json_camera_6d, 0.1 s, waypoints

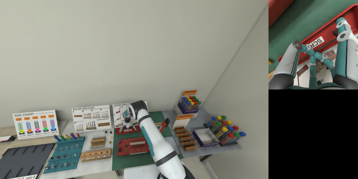R -75 463 1067, 0 80 59, -13 -59 80, 3, tips 0 -9 132, 93 -31 143, 6 7 132, -7 7 133, -94 -31 143. Base. Camera 1045, 0 -80 -60
{"arm": {"position": [-0.075, 0.463, 1.067], "rotation": [-0.992, 0.073, -0.105, -0.128, -0.590, 0.797], "gripper": 0.003, "thumb": [0.000, -0.009, 0.132], "index": [0.093, -0.031, 0.143], "middle": [0.006, 0.007, 0.132], "ring": [-0.007, 0.007, 0.133], "little": [-0.094, -0.031, 0.143]}, "base": [0.000, 0.000, 0.000]}

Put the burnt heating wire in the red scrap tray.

{"arm": {"position": [-0.075, 0.466, 1.068], "rotation": [-0.992, 0.073, -0.105, -0.128, -0.588, 0.798], "gripper": 0.008, "thumb": [0.000, -0.012, 0.132], "index": [0.093, -0.031, 0.143], "middle": [0.008, 0.010, 0.132], "ring": [-0.008, 0.010, 0.133], "little": [-0.094, -0.031, 0.143]}, "base": [0.000, 0.000, -0.001]}
